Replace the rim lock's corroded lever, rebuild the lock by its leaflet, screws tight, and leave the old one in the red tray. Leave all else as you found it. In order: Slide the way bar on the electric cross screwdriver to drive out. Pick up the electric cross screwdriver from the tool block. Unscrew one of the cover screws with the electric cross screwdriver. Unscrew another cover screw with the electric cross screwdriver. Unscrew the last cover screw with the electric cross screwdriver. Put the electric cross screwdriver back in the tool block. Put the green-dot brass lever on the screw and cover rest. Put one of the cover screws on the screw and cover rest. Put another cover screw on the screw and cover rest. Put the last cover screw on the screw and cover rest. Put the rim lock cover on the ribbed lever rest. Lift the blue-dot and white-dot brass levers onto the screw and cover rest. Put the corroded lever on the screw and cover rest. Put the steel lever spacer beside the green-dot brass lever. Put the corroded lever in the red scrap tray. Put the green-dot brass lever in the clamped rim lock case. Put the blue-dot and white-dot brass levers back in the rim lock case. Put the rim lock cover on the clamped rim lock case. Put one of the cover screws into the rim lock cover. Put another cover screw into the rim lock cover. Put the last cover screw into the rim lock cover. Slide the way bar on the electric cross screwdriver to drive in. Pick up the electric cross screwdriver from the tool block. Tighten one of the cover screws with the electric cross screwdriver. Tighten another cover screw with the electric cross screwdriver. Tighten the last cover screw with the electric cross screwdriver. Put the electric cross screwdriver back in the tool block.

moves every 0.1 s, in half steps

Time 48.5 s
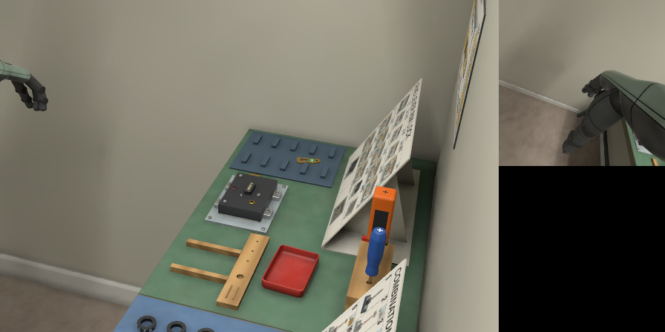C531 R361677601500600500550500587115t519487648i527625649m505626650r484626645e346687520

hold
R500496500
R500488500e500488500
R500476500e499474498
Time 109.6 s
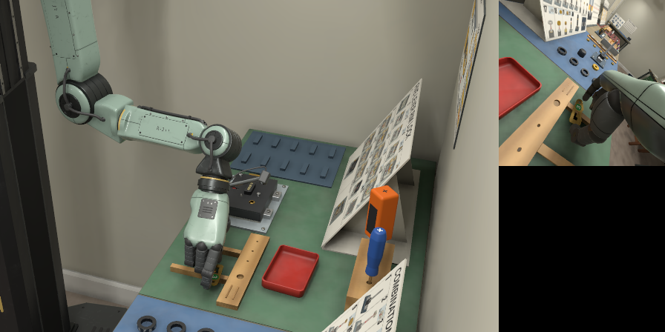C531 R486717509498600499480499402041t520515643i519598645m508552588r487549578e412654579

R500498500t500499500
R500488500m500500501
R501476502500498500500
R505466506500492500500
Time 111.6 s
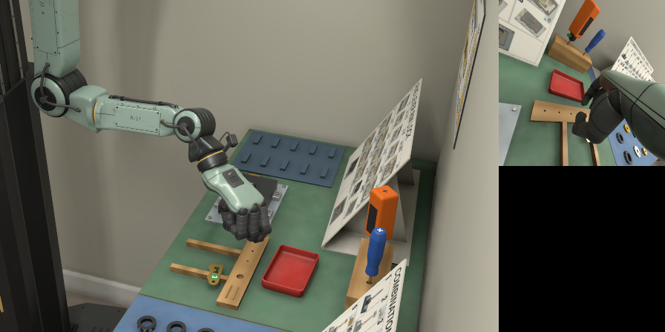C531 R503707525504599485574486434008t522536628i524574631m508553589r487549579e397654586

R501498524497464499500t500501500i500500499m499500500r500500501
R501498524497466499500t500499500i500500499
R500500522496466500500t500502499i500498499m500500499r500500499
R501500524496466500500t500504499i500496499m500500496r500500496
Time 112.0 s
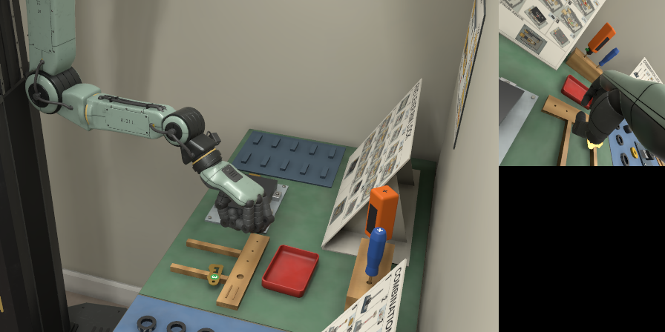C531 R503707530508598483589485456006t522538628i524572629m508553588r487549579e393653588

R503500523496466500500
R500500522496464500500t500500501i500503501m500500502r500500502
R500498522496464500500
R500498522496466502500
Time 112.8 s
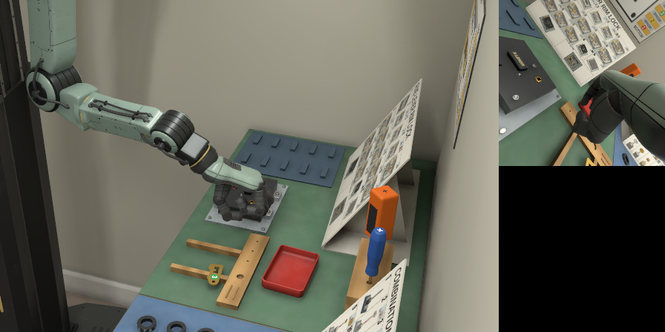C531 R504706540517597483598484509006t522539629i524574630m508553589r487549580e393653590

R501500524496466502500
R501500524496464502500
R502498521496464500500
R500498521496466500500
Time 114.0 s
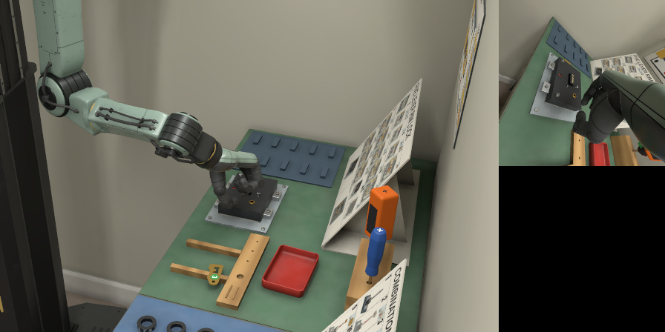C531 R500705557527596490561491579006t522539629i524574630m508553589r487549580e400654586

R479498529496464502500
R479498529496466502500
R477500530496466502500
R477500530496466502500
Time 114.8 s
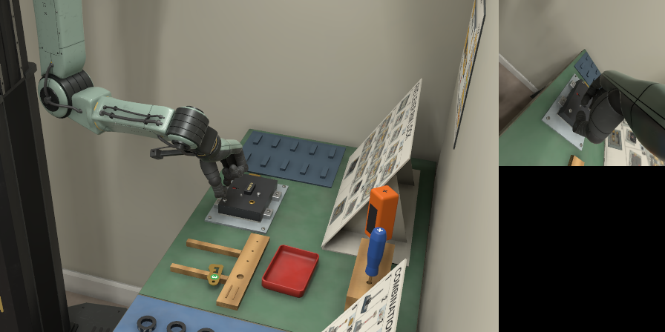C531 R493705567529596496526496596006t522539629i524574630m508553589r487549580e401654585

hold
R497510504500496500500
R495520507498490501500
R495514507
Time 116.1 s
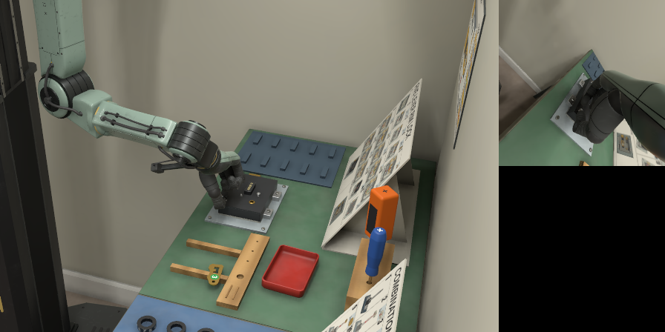C531 R492713568530595497521497598006t522539629i524574630m508553589r487549580e401654585

R500502500
hold
Rt500502500i500499501
Rt500505500i500496501
Ri500495500
Rt500504500i500494500
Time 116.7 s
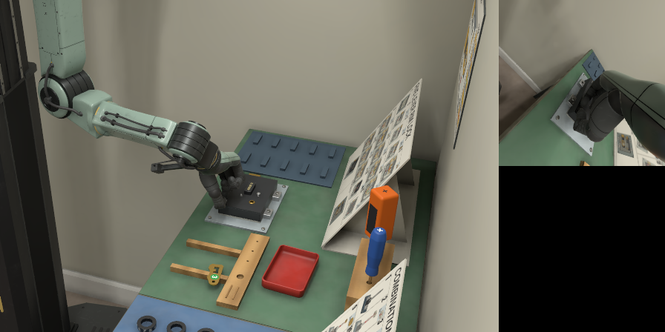C531 R492713568529596497521497598000t522543629i524571631m508553589r487549580e401654585

Rt500503500i501495500
Rt500503500i501495500
Rt500499499i500499499
Rt500501498i500498498m500500499r500500499
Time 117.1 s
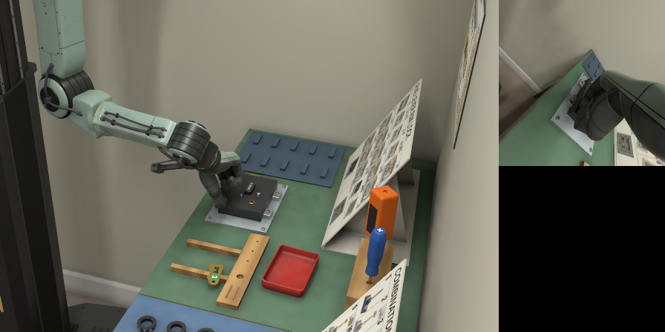C531 R492713568529595497521497598000t522544629i525567631m508553589r487549580e401654585

Rt500502498i500497498m500500496r500500496
hold
Rm500500496r500500496
Rm500500496r500500497
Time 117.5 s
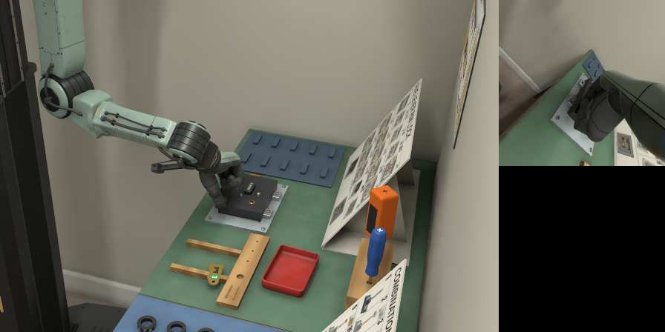C531 R492713568529596497521497598000t522544628i525566631m508553585r487549576e401654585

Rm500500496r500501497
hold
Rr500501498
hold
hold
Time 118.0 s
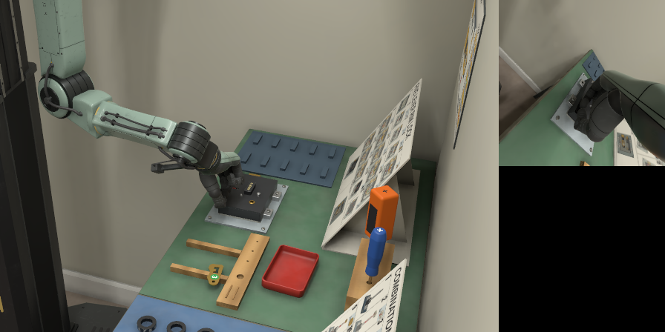C531 R492713568529596497521497598000t522544628i525566631m508553581r487550572e401654585

hold
R500498500
R500496500
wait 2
R500498500
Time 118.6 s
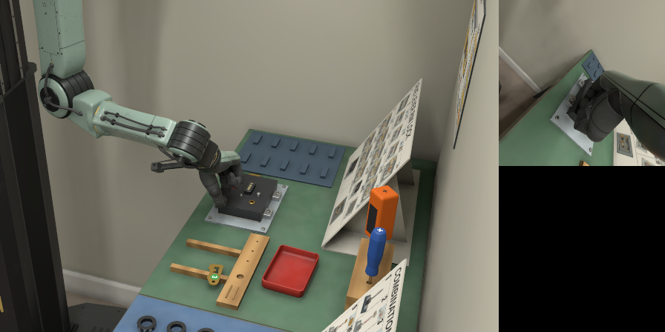C531 R492713568529596497521497598000t522544628i525566631m508553581r487550572e401654585

R500490500
R499482498
R503474492500504500500
R506472481500510500500
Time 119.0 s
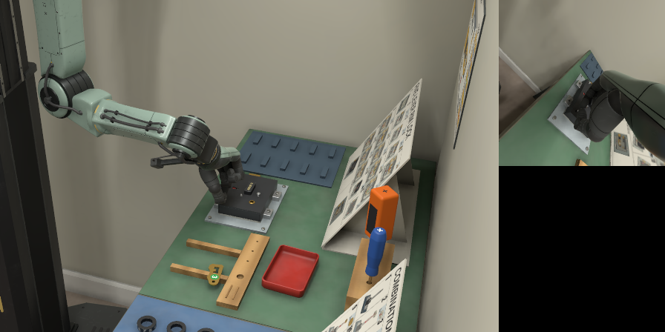C531 R492709567530595496522497597000t522544628i525566631m508553581r487550572e401654585

R513482459500520500500
R518496443500530500500
R520502435500534500500
R520504435500534500500m500500499
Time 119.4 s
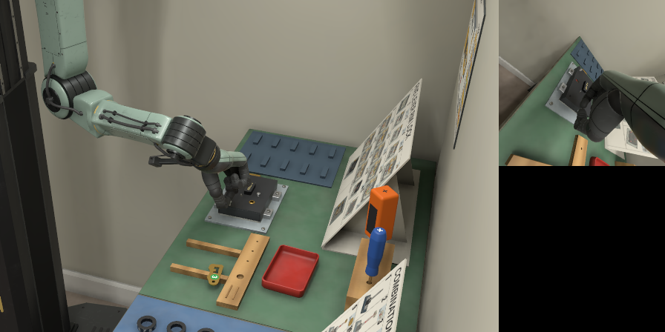C531 R495707558528596492538496592000t522544628i525566631m508553581r487550572e403654584

R520504435498534501500t501503499i501497498m500500498r500500499
R520504435498532501500t501504499i501496498m500501497r500501498
R521506432499528498500t501505498m500501497r500501497
R522510430499524498500i501495498
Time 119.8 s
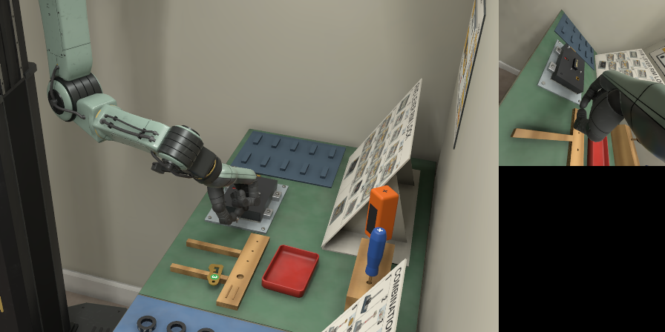C531 R500708541525596485562496579000t523544629i525566631m508554578r487551569e407654581

R520516435498516501500i501495497m500500498r500501498
R517520442t501506497i501494497
R516520444t500506497
R515520447
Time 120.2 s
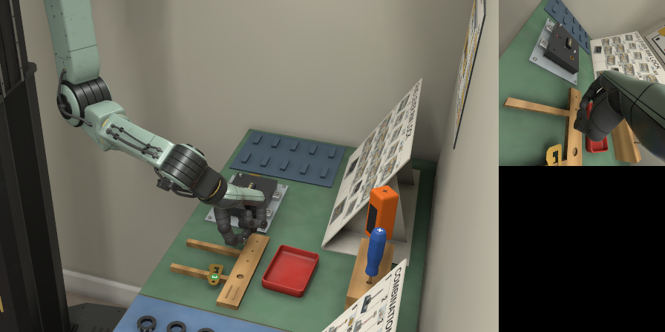C531 R503712529524596483567497574000t523544629i525566631m508554576r486552568e414654573

R512522462
R507522478
R503514492
Rt501505498i501495497
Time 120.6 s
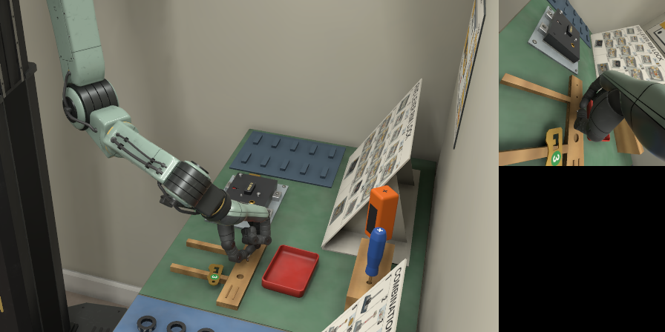C531 R505717522523596483567497574000t522544629i525566631m508554576r487552568e418653569

Ri500495498
Rt500503499i500497499m500500501r500500501
Rm500500502r500499502
Rm500499503r500499503
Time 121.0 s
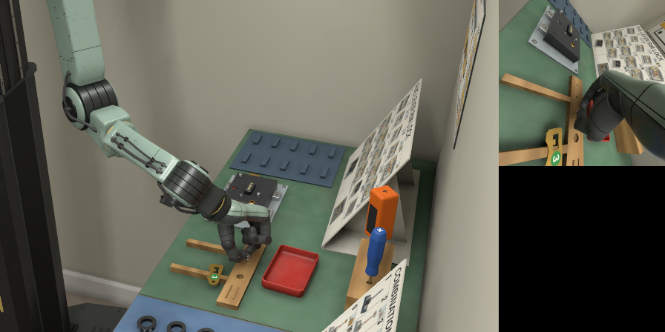C531 R505717522524596483567497574000t522544629i525566631m508554577r487551569e418653569

Rm500499503r500499502
R500502500
R500504500
R501504502
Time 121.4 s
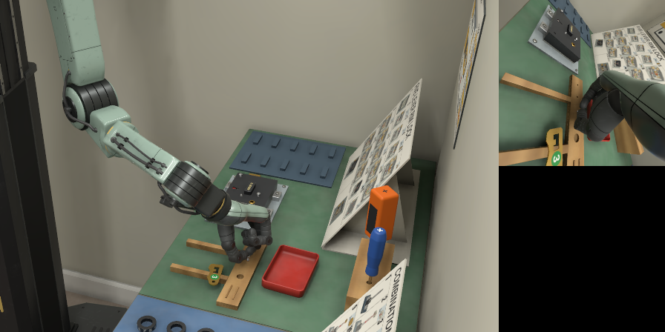C531 R505717522524596483567497574000t522544629i525566631m508553580r487551571e418653569

hold
R498502501
hold
hold
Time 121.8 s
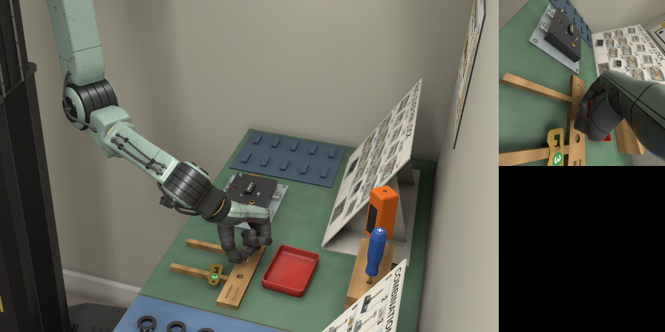C531 R505718522524596483567497574000t522544629i525566631m508553580r487551571e418653569

hold
R502502499
Rm500500501r500499501
R500500500
hold
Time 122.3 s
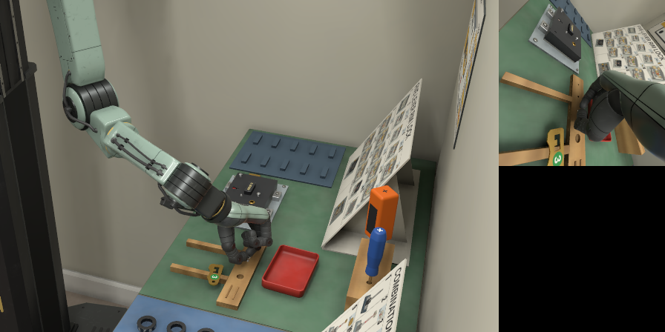C531 R506718522524596483567497574000t522544629i525566631m508553581r487550571e418653569

hold
R500504500
R500508500t500502499i500498499
Rt500501500i500499500
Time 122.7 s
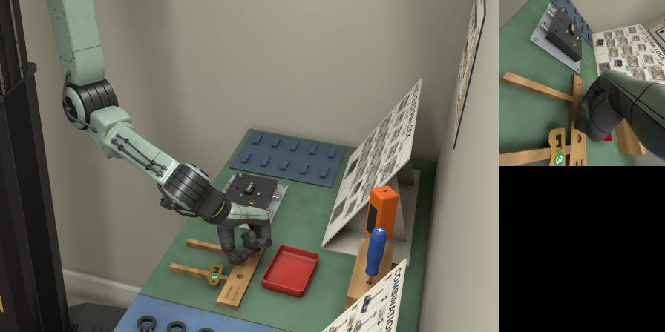C531 R505719522523596483567497574000t522544629i525566631m508553581r487550571e418653569

Rt500499500i500501500
hold
Rt500498500i500502500
Rt500497500i499505500m500500503r500499503
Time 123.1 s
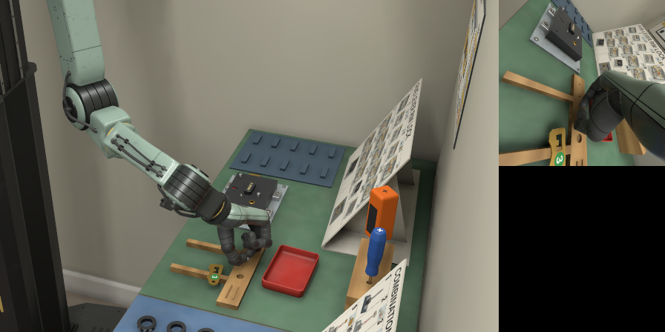C531 R505719522524596483567497574000t522543629i525567631m508553581r487550571e418653569

Rt500495500i499507500r500499505
Rr500499506
Rt500499500m500500503
Ri500500499r500500503
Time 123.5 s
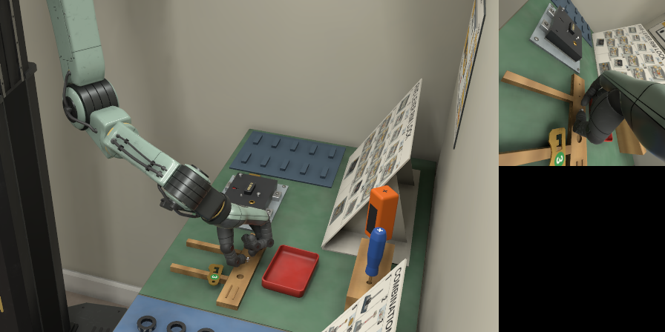C531 R505719522524596483567497574005t522539629i524574631m508552585r487548578e418653569

Rm500500503
Rm500500503
hold
Rm500500502
hold
R500498500
R500488500
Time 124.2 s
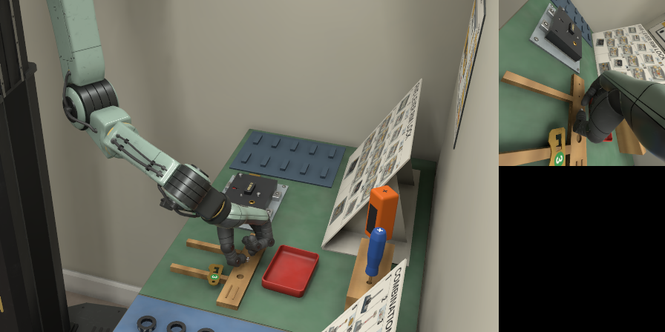C531 R505719522524596483567497574004t522539629i524573630m508552589r487548579e418653569

R499476503
R501458515
R505448536t500499500i500501500
R508462566
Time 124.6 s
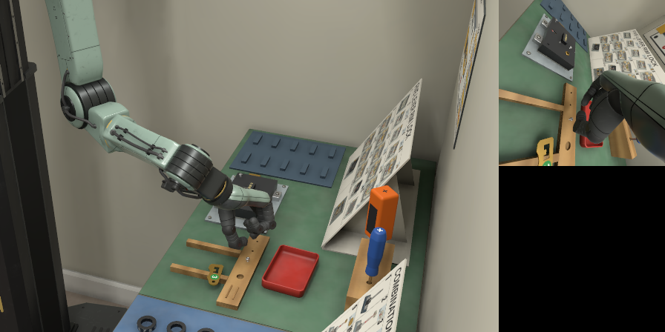C531 R506710525524596482567497574005t522539629i524574630m508552589r487548579e416653571

R511482594
R511490607
R511492607
R511492607
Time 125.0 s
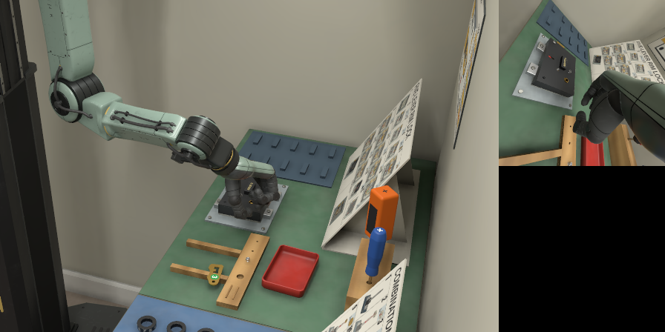C531 R509707550523596482567498574006t522538629i524574630m508552589r487548579e408654580

R512492604
R512490604
R512492600
R508504575
